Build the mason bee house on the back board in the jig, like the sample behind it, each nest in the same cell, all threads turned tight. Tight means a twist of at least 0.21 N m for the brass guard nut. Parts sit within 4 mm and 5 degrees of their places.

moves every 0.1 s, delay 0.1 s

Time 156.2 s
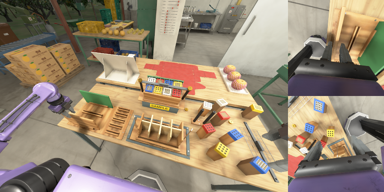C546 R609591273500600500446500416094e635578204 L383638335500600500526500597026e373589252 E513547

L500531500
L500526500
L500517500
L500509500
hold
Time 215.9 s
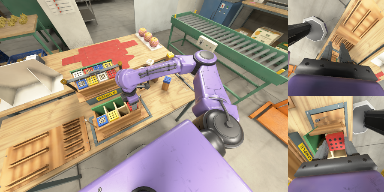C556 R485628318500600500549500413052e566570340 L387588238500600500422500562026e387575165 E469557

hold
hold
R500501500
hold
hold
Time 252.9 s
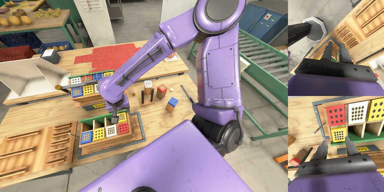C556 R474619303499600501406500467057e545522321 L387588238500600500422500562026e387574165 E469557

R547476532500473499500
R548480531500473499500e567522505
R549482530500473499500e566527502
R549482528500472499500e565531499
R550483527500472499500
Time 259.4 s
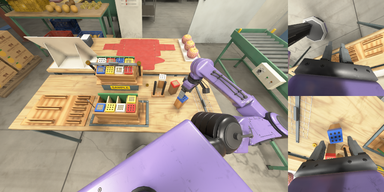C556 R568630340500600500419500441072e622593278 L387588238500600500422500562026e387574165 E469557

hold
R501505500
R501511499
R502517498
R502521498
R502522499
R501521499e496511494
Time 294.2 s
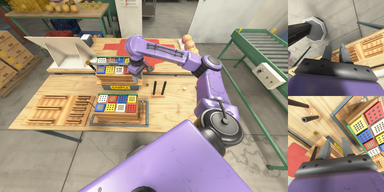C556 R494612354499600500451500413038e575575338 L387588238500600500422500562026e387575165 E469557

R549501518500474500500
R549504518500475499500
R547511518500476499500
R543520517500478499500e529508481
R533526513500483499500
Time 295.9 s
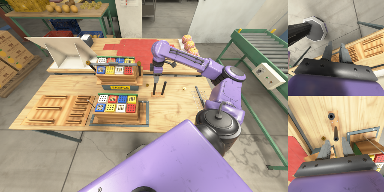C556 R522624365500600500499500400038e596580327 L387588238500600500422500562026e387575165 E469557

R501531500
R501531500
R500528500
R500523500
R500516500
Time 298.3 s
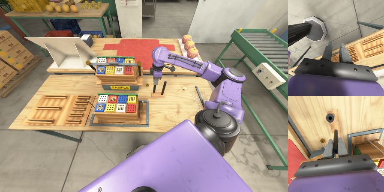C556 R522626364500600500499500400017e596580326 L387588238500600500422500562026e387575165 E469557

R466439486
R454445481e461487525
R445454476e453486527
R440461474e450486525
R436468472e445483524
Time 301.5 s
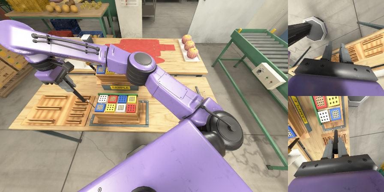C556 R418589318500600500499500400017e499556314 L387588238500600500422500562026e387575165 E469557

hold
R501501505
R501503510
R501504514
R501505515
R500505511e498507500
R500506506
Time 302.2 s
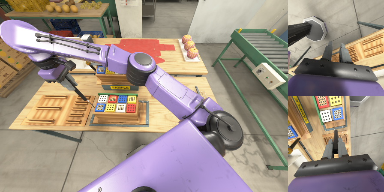C556 R418591322500600500499500400017e499557315 L387588238500600500422500562026e387575165 E469557

R500507502
R500507501
R501508501
R501509500
R501514500
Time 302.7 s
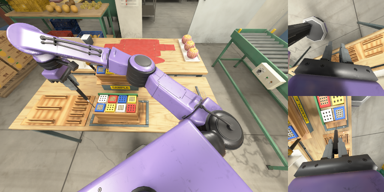C556 R418593324500600500499500400017e499559315 L387588238500600500422500562026e387575165 E469557

R500521500
R500531500
R500539500e504523508
R501545500e506527509
R501546500e506527508
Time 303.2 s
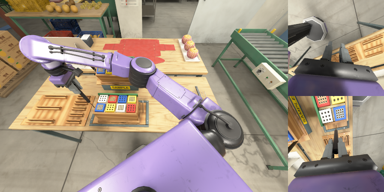C556 R418602323500600500499500400017e500563318 L387588238500600500422500562026e387575165 E469557

R501547500e504527506
R500547500e503526503
R500547500e504525502
R500547500e504524501
R501546500e502524500
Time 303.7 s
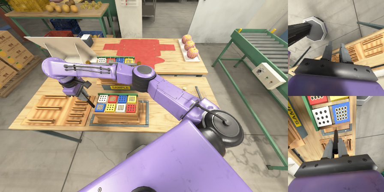C556 R418622323500600500499500400017e501575320 L387588238500600500422500562026e387575165 E469557

R501544500
R501536500
R500526500
R500515500
hold
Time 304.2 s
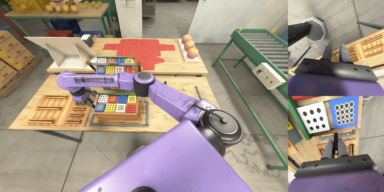C556 R418636323500600500499500400017e502582319 L387588238500600500422500562026e387575165 E469557

hold
hold
R500500501500500500515
hold
hold
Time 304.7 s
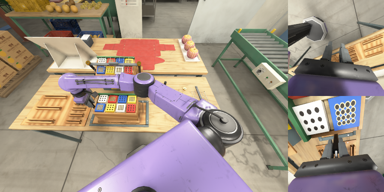C556 R418638323500600500499500400032e502582319 L387588238500600500422500562026e387575165 E469557

hold
R501498500
R501491500
R501481500
R500468500e501487502
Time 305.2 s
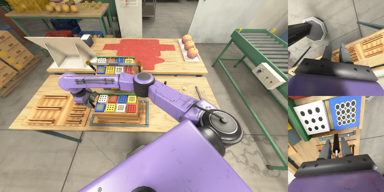C556 R418636324500600500499500400032e502581320 L387588238500600500422500562026e387575165 E469557

R500459499e500481502
R501452500e501478502
R506449501e503476505
R521452507e518478517
R539458512500500500506e535482529
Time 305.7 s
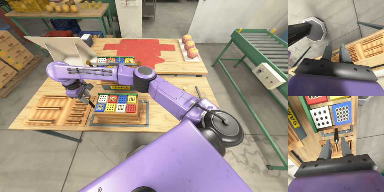C556 R420618324500600500499500400032e503573322 L387588238500600500422500562026e387575165 E469557

R556471519e552489539
R567483522e563495540
R572492524e568500536
R574498523499500499500e570503531
R574501523e571504524
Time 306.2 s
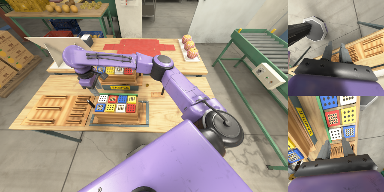C556 R443610332499600501499501400038e526571336 L387588238500600500422500562026e387575165 E469557

R574502523e572504518
R574502524e572504512
R574502524e572505506
R574503523e571505501
R574503523e572505495
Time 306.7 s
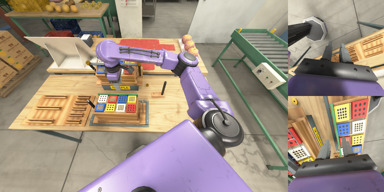C556 R468611341499600501499501400038e548572341 L387588238500600500422500562026e387575165 E469557

R574502523e571504490
R574502524e568503485
R574502524e567504480
R574502524
R574503524
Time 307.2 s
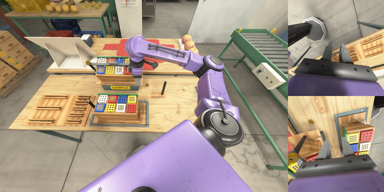C556 R496611350499600501499501400038e575574338 L387588238500600500422500562026e387575165 E469557

R574503523
R574504523
R573506523
R569514522
R562522520
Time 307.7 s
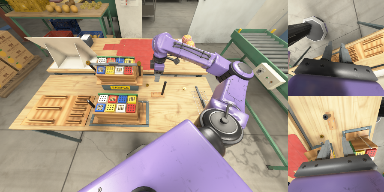C556 R527613360500600500499500400038e601573323 L387588238500600500422500562026e387575165 E469557

R546527515
R529527510500500500500
R514520505
hold
hold
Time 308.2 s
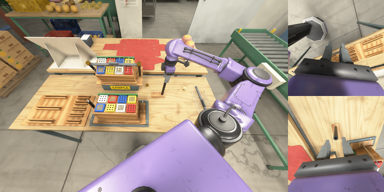C556 R539622364500600500499500400038e608572316 L387588238500600500422500562026e387575165 E469557

R500501500
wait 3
R501506499
R502512499
R502521499
R501527500
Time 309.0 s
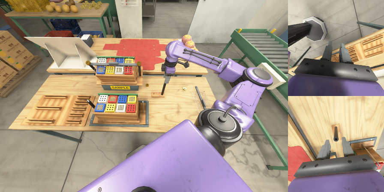C556 R540624364500600500499500400038e608572316 L387588238500600500422500562026e387575165 E469557

R500530500
R500531500
R500528500
R500524500
R500516500
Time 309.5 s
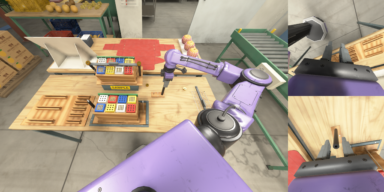C556 R540635364500600500499500400038e608574316 L387588238500600500422500562026e387575165 E469557

hold
hold
hold
hold
R500500500500500500475
hold
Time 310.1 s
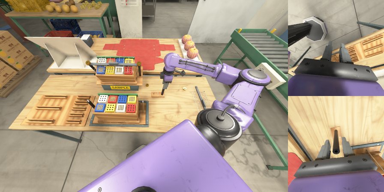C556 R540639364500600500499500400038e608574316 L387588238500600500422500562026e387575165 E469557

hold
hold
hold
R500500499500500500494
hold
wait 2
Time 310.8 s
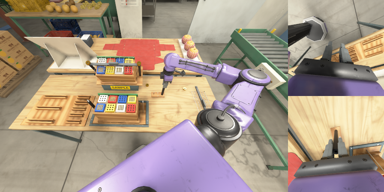C556 R540639364500600500499500400017e608574316 L387588238500600500422500562026e387575165 E469557

R500491500
R500481500
R500467500
R499455498
R493445491
R485439483
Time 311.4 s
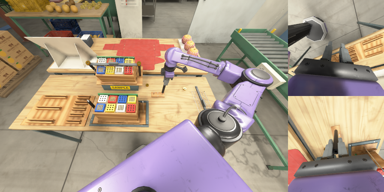C556 R540629364500600500499500400017e608573316 L387588238500600500422500562026e387575165 E469557

R476440472e493497510
R469444465e488498514
R464449458e483498519
R462452455e478496522
R460454453
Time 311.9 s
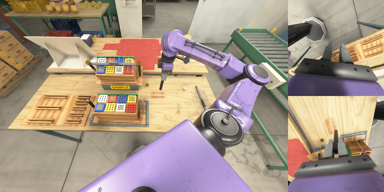C556 R528604351500600501499501400017e604570320 L387588238500600500422500562026e387574165 E469557

R460456452
R459456452
R459456452
R458457451e456472525
R458462451
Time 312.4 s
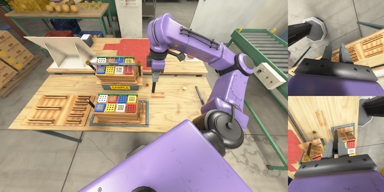C556 R513587333500600501499501400017e591563330 L387588238500600500422500562026e387574165 E469557

R461476454
R466492460
R476507472
R487517484
R495521494
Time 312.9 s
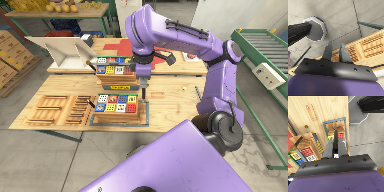C556 R501583319500600501499501400017e579557335 L387588238500600500422500562026e387575165 E469557

R499520498e499515503
R500514499
hold
hold
R500501500
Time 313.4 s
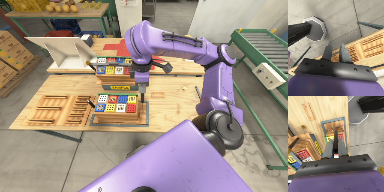C556 R500589318499600500499500400017e578562336 L387588238500600500422500562026e387575165 E469557

hold
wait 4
R500501505
R500503510
R500505515
R500506515
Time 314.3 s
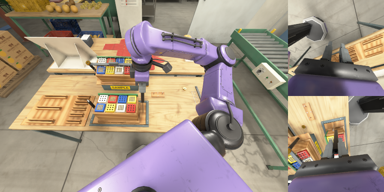C556 R500590320500600500499500400017e578563336 L387588238500600500422500562026e387575165 E469557

R500506511
R500506506
R500507502
R500507501
R500507500
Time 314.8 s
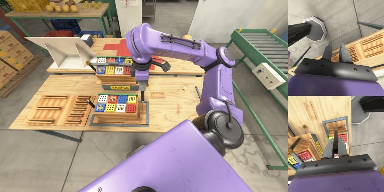C556 R500592323500600500499500400017e579564336 L387588238500600500422500562026e387575165 E469557

R500508500
R500514500
R500522500
R500532500e503521500
R500539500e504525498
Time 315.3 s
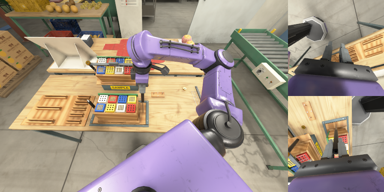C556 R500598323500600500499500400017e579566336 L387588238500600500422500562026e387575165 E469557

R500544500e505529498
R501553501e506532497
R501557501
R501552502
R501546500
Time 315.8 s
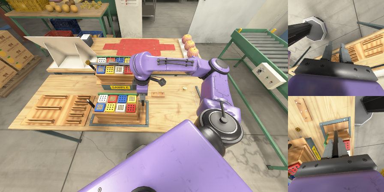C556 R500614322500600499499499400018e581576335 L387588238500600500422500562026e387574165 E469557

R501546500e504525493
R500545500
R500544501
R500536501
R500526500
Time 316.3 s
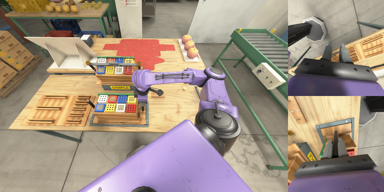C556 R500634323499600500499500400018e583588333 L387588238500600500422500562026e386575165 E469557

R500515500
hold
hold
hold
hold
R500500500500500499515
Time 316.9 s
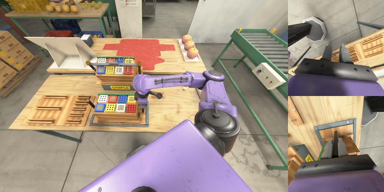C556 R500638323499600500499500400018e584589332 L387588238500600500422500562026e387575165 E469557

hold
hold
hold
R500495500
R500487500
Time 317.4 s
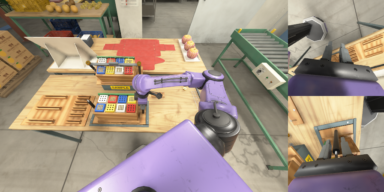C556 R500638323500600500499500400033e584589332 L387588238500600500422500562026e387575165 E469557

R500475500
R500464500e498485505
R500455500e497481506
R501451501e497477506
R511453506e507477500
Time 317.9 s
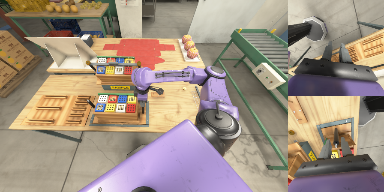C556 R500625323500600500499500400033e583583334 L387588238500600500422500562026e387575165 E469557

R529461514
R547475522500499500540
R560492527500499500540
R566505528500499500540
R568513527500499500512
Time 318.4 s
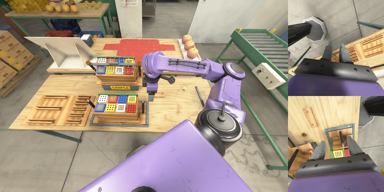C556 R514615329499600500499500400078e594576328 L387588238500600500422500562026e387575165 E469557

R568516525
R569517523
R570518521
R571518519e531474438
R572518517e524478441
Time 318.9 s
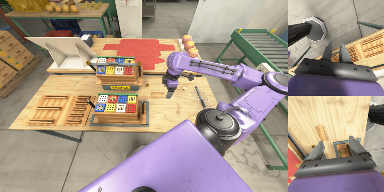C556 R540622339499600500500500400081e615568306 L387588238500600500422500562026e387575165 E469557

R572518514e519481443
R572518512e514486448
R573518510500499500500
R573519508
R573519505
